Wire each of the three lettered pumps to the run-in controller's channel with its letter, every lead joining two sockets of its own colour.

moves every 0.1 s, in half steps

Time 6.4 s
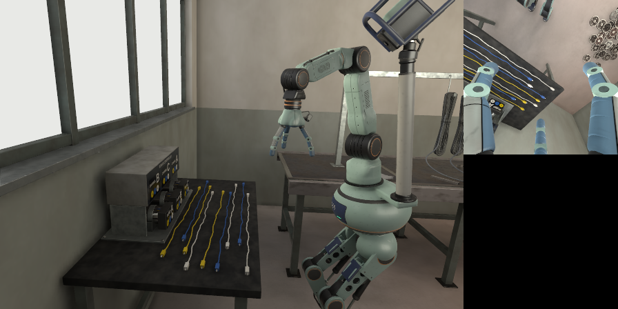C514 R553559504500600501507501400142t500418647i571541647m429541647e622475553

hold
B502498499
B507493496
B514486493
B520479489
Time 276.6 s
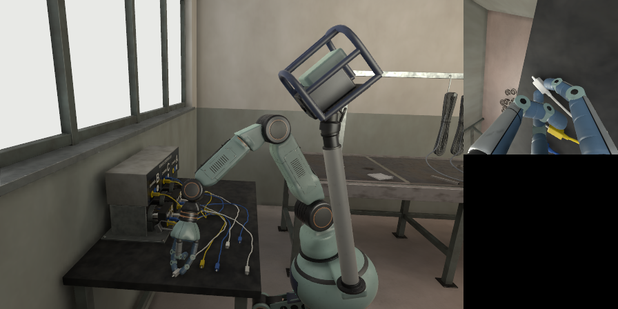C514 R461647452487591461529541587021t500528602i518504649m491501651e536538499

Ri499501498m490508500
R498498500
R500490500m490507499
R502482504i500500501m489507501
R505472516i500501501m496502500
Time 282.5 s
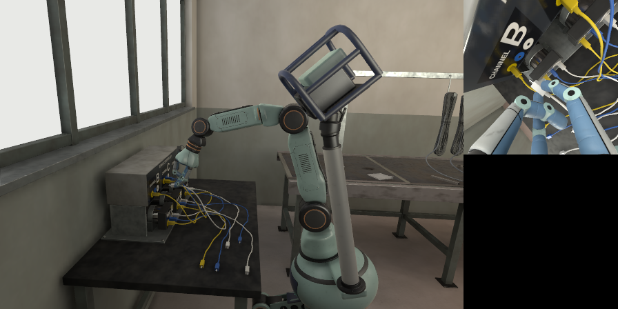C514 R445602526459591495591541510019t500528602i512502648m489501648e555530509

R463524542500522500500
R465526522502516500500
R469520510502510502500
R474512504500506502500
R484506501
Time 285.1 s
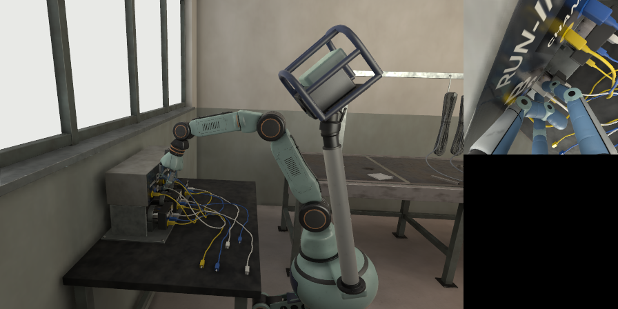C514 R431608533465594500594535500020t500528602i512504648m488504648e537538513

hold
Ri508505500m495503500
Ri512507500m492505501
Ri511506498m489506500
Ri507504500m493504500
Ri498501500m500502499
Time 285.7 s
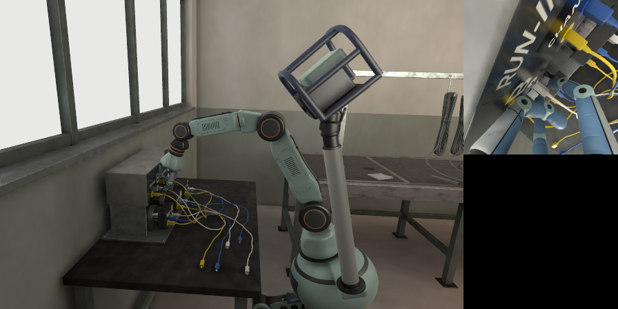C514 R431608533464593500593536500034t500528602i522510647m479509648e537538513

Ri495499500m504500499
Rm504500499
Ri497499499
Rm501500499
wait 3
R506502500501504508500
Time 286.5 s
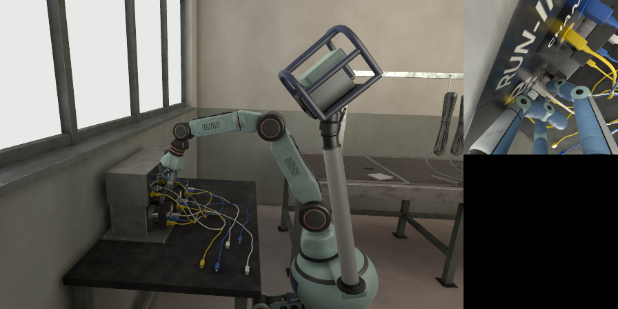C514 R431608533464593500593536500029t500528602i517509647m483509647e537538513

R514504499499506518500
R520506499500506524500
R520510499502506526500
R516512499501506522500
R512508499501504514500
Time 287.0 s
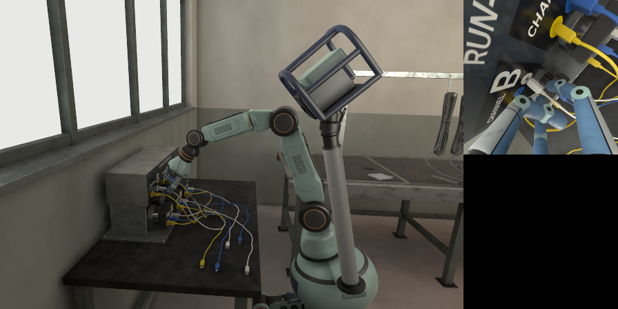C514 R434610533447585503584553495029t500528602i517509647m483509647e549532510

R506504502500502506500
R502502500500502502500
hold
R500500500
Ri492496500m509496500
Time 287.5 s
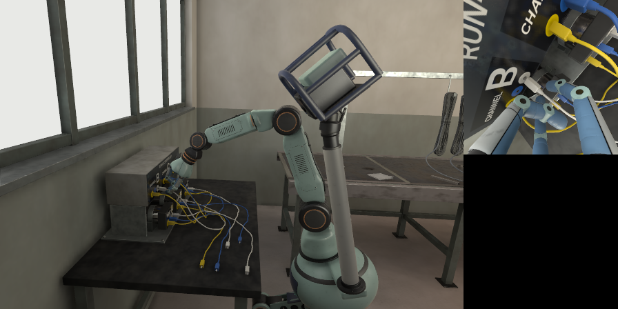C514 R435610533444583504583556494029t500528602i517509647m483509647e550531510

Ri487493497m513493497
hold
hold
Ri490495497m510495496
Ri485494494m514494493
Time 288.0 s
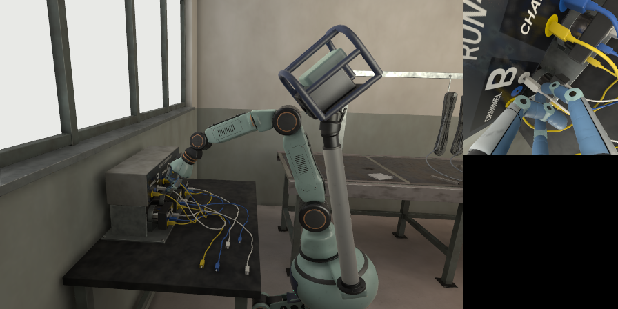C514 R435610533444583504583556494016t500528602i509504646m491504646e550531510

Ri482493492m518492490
Ri479493489m521491488
Ri477493486m523492486
Ri477494484m524493484
hold
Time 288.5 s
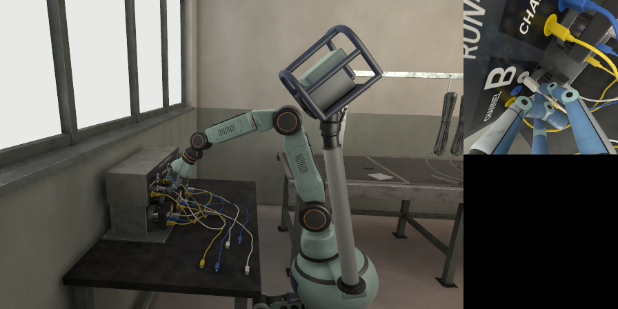C514 R436610533445583504583556494014t500528602i507502646m491502647e551531510

hold
hold
R492500501
R488498499
R482498499
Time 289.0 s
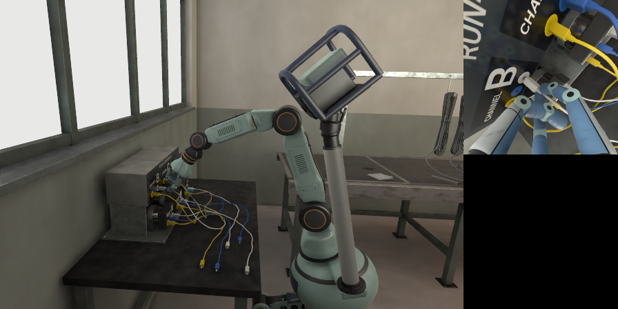C514 R435610533445583504583555494014t500528602i507502646m492503646e550532510

R476498502
R472498502i494498496m508497496
R470496502i491494494m511493494
R476498502i487491491m513490491
R480498501500500498500i484485488m516485488
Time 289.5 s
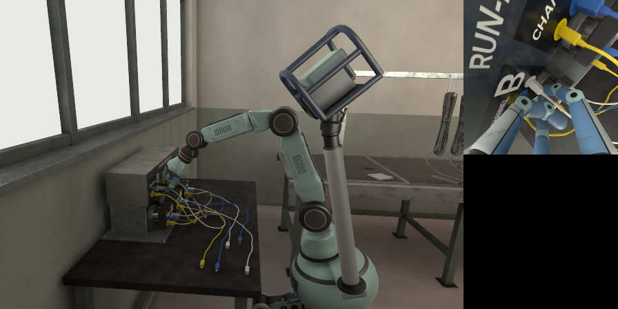C514 R432609533445584504583555494019t500528602i508509646m492509647e547533510

R486502501499500490500i484481487m516480487
R490502501499500484500i485479487m515478486
R492500501499500484500
R492500501499500486500
R490498501499500492500
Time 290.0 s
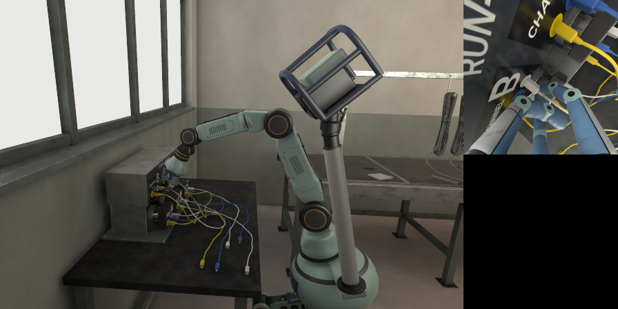C514 R433611533457590503590543494014t500528602i508501645m492501645e542535511

hold
hold
hold
Ri511506499m490506499
hold
R490496501i511506499m489506499
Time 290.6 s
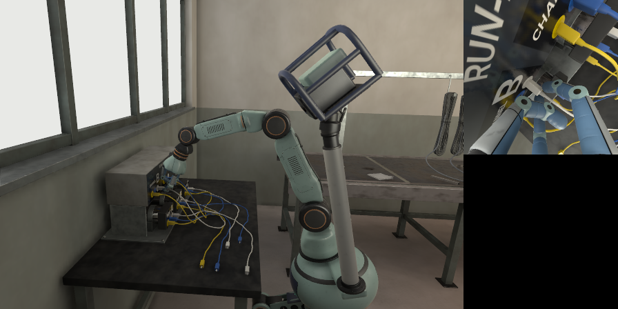C514 R432610533458591503591542494024t500528602i515505644m485505644e541535512

Ri511506500m488506499
Ri503503502m496504502
Ri499502503m501502503
Ri496501503m504500503
Ri496500501m504500501
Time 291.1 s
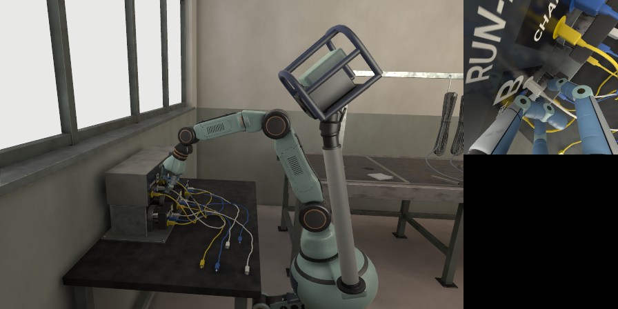C514 R432610533458591503590542494031t500528602i519509647m481509646e541535512

Ri497500500
hold
hold
hold
R502494500
R506486500
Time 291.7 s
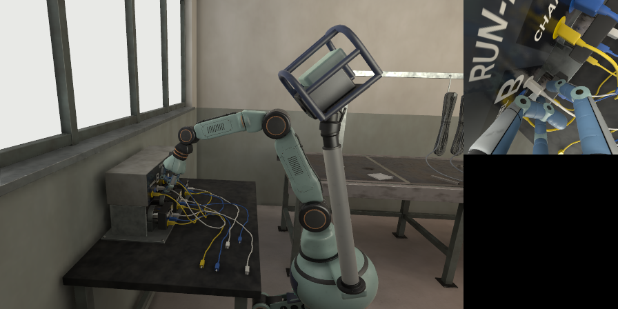C514 R432609533458591503590542494029t500528602i517509647m483510646e542535512

R514476497500498500500
R524470494500496500500
R533472486500490500500
R541478475500482500500
R548490465500474500500
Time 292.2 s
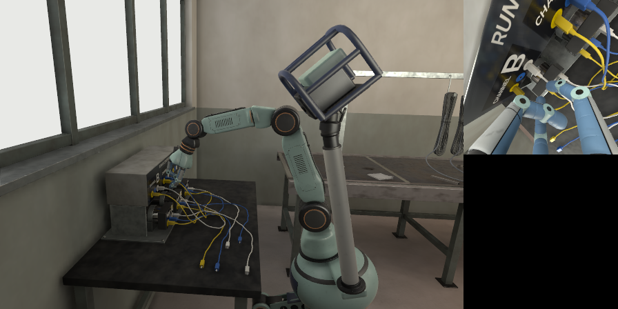C514 R440603529457590499590543503029t500528602i517509647m483510646e549532510

R555502458500466498500
R559508454500462498500
R559508452500462498500
R559508452500464500500
R557510452500464500500
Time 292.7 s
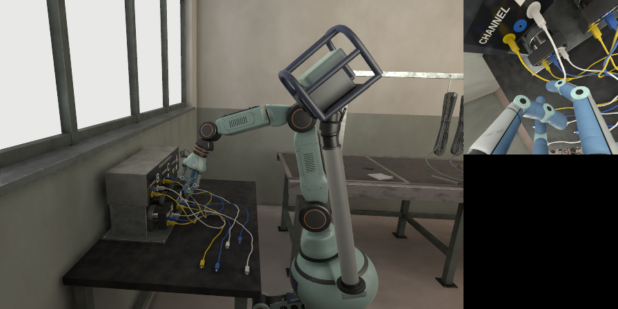C514 R456605516460591485584542533029t500528602i517509647m483510646e562528507

R557510452500462498500
R555514450500462498500
R547520449500462498500
R537526446500462498500
R526534444500464498500
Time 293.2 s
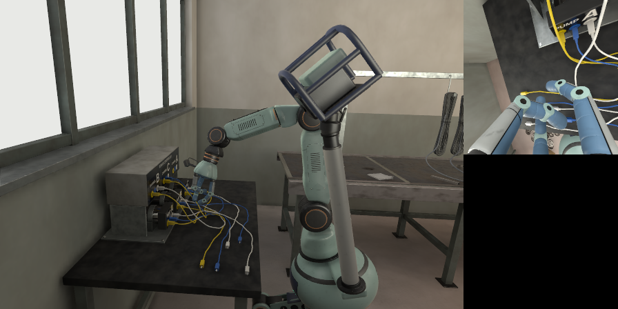C514 R469610502469591473568541561029t500528602i517509647m483510646e570527505

R520538443500464500500
R516542441500464500500
R514544441500462498500
R514544441500462498500
R516544441498464500500
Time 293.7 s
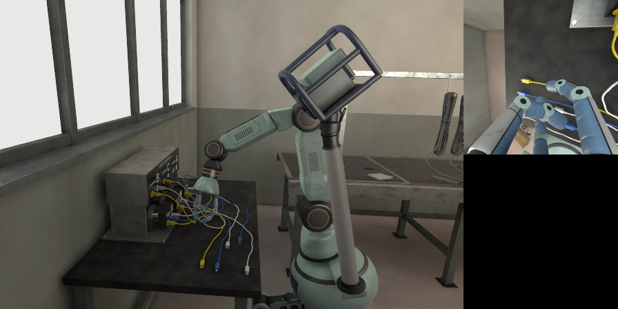C514 R474622485480591465544541580029t500528602i517509647m483510646e566527507

R516544441498464500500
R514544443500464500500
R513546445500464500500
R513544451500466500500
R510542465500470500500
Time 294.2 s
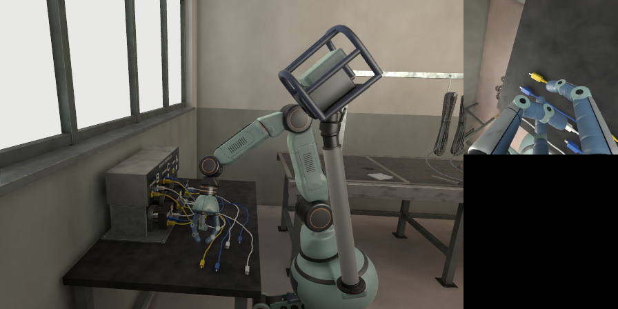C514 R478634471493591460515540590029t500528602i517509647m483510646e556530507

R507538478500476500500
R503528490500484500500
R500518496500490500500
R500508500
hold
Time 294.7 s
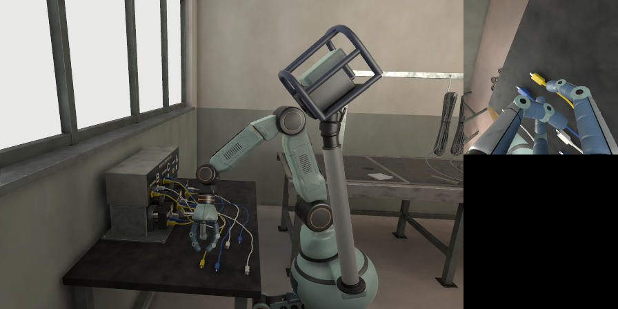C514 R479639469498592460505540591029t500528602i517509647m483510646e550531506

hold
hold
hold
R499508492
R499516484
R496524476
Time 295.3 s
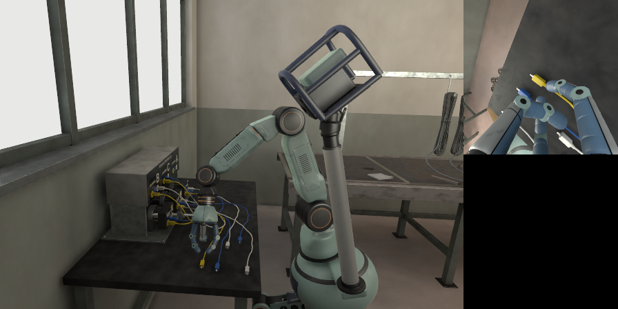C514 R478641467497592460505540591029t500528602i517509647m483510646e549532505

R496528474498500500500
R499526480
R499520490
R500512496
R500508498
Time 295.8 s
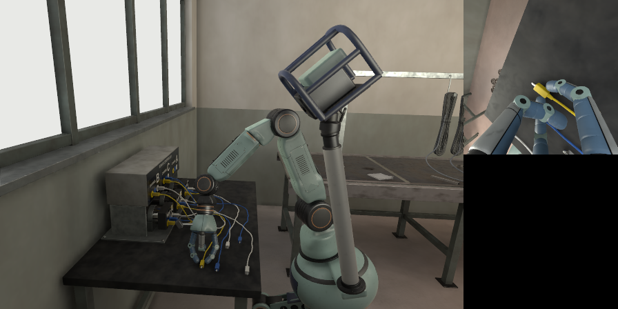C514 R478647463498591459505541591029t500528602i517509647m483510646e545534504

R500504498
hold
hold
Rm501500501
Rm502500501
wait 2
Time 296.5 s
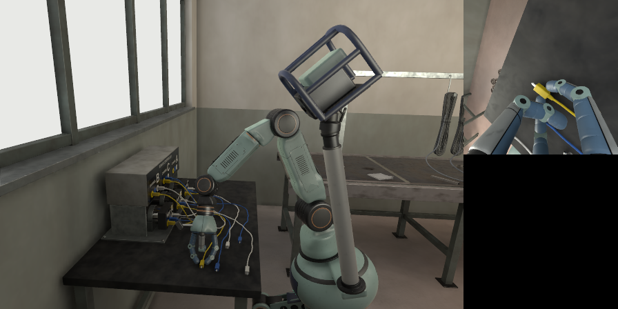C514 R478647463497591459505541591028t500528602i517509647m484509647e545534504

hold
Ri495497500m500501500
Ri487493498m510494499
Rm515492496
Ri489494497
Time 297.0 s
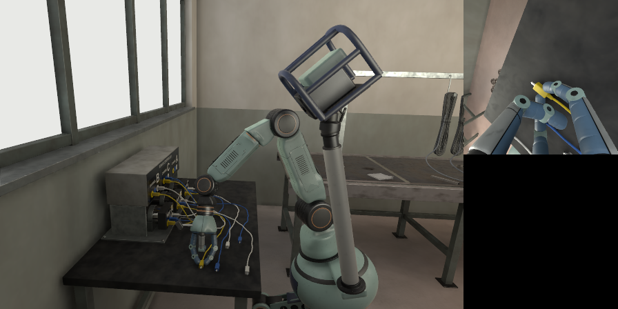C514 R478647463497591459505541591021t500528602i512505647m487506648e545534504

Ri483493493
Ri481495492m511497496
hold
Ri484499493m513498495
Ri486500494m515498494
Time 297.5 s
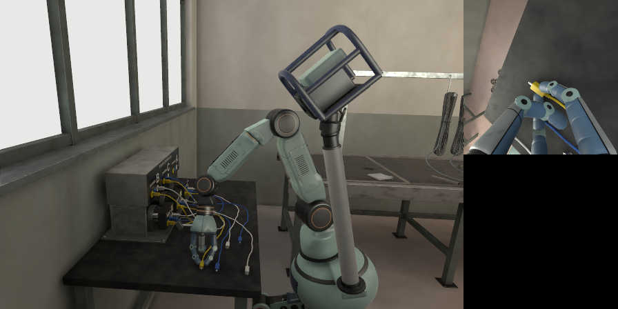C514 R478647463497591459505541591019t500528602i509501647m486503649e545534504

hold
hold
Ri511506500m497502500
Ri511506499m495502500
Ri511506499m494503501
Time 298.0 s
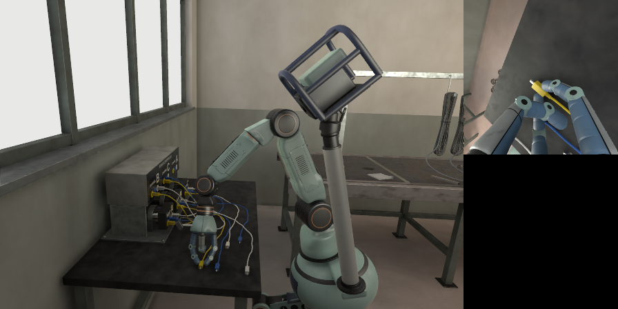C514 R478647463497591459505541591024t500528602i515504647m485504649e545534504

Ri508505500
Ri501501501
Ri497499501m498502502
Ri496498501m499502503
Rm501502503
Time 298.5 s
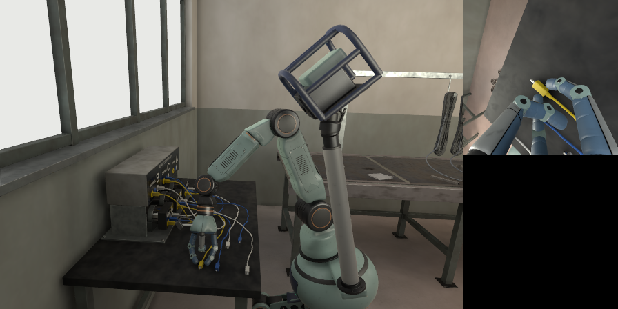C514 R478647463497591459505541591028t500528602i519507647m483504650e545534504

Ri498499500m502502502
Ri499499500m502502501
Rm502503500
Rm501504498
Rm499505498
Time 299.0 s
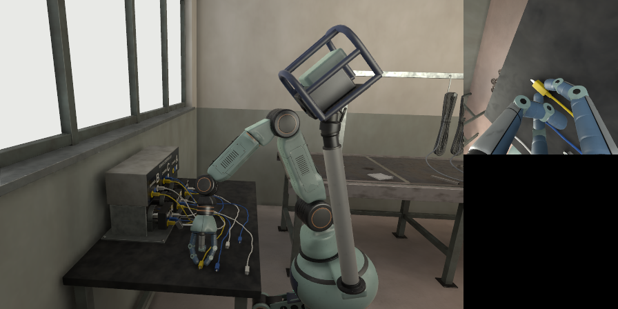C514 R478647463498591459506541591025t500528602i517505648m486504649e545534504

R498502496500504500500m496506498
R496500494500508500500m496504498
R496500494500510500500m495501500
R498500494500508500500m497497502
R498500496500506500500i500501500m500497502
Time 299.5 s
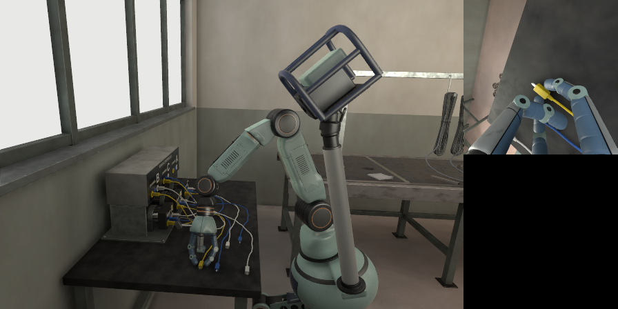C514 R477647461495591459512541590028t500528602i517505648m481506648e545534504

Rm503496503
R500502500m506497502
Rm508499501
Ri490498499m502507497
Ri487496496m514500493
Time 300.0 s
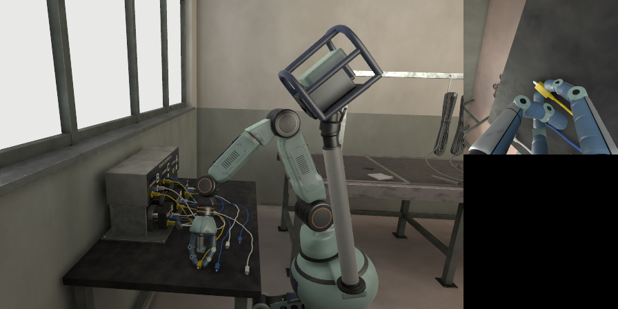C514 R477647461495591459512541590022t500528602i514506648m488504649e545534504

Ri487496496m514502492
Ri481493492m522498488
Ri478494490m526497486
Rm527497484
Rm527498484
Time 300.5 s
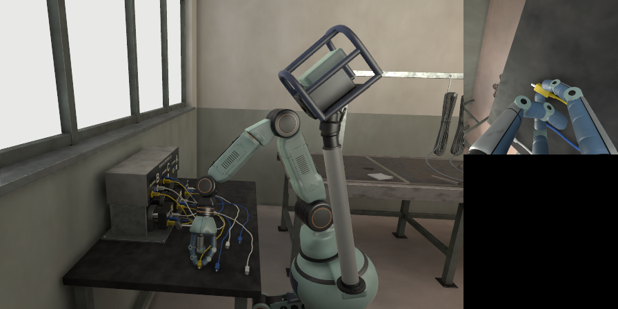C514 R477647461495591459512541590019t500528602i514503649m491504646e545534504

Rm527499484
Rm527499484
hold
hold
hold
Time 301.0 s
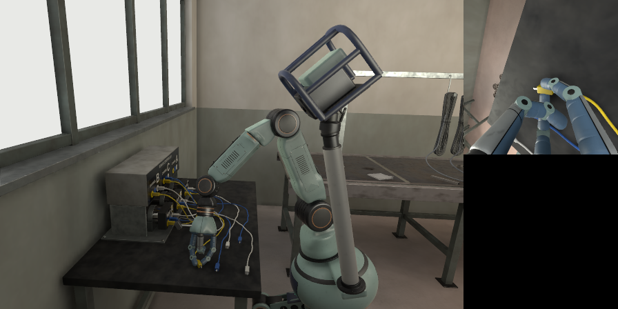C514 R477647461495591459512541590021t500528602i514497648m497512645e545534504

Ri485500494m498498500
Ri511510503m486501499
Ri516515507m481492500
Ri518518508m480490498
Ri512513504m488496501
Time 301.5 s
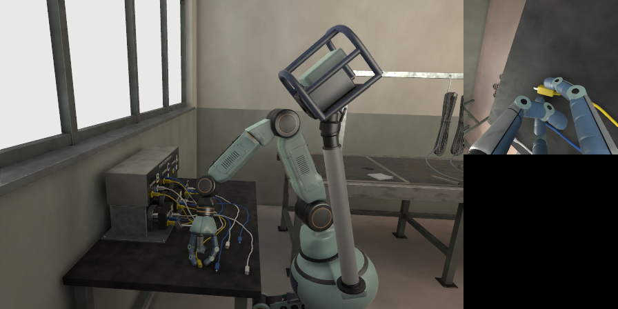C514 R477647461495591459512541590031t500528602i519505649m480507644e545534504

R500500500i505508501m500503502
Ri503507500m506505502
Ri499505499m508504501
Ri496503499
Ri493500499
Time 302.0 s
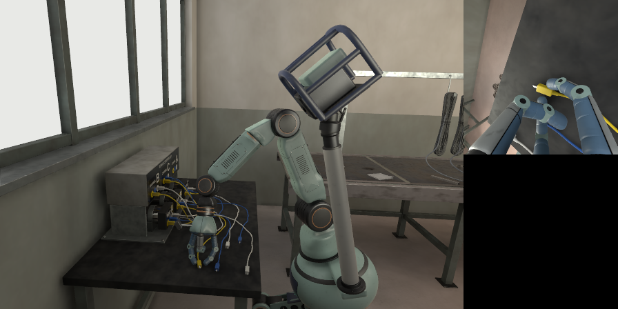C514 R477647461495591459512541590030t500528602i519508648m485512646e545534504

Ri492496500m502501500
Ri492493500m503501500
Ri498494501m503502501
R500496500i503499500m503503501
R500488500i506502500m502503501
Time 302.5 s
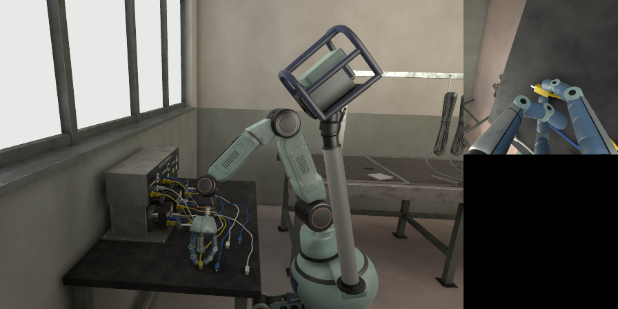C514 R477646461495591459512541590025t500528602i515503648m488514647e545534504

R501480508500498500500i504502500m500502501
R503472522500494500500i502503500m497498500
R506470532500492500500i500504499m496496499
R504474532500492500500i499504499
R504484526500492500500m498497500
